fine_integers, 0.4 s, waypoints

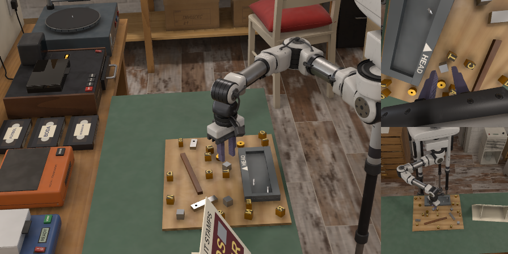R 639 -153 71, -1 0 -100, 91 41 0, 32. Base. Camera 1080 1266 1150, -19 -81 -55, -96 26 -5
63938,-15334,7082,-17093,-26303,31,3158,0,0,0

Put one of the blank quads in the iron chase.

63797,-15700,5836,-16515,-26670,33,3158,16,-39,1
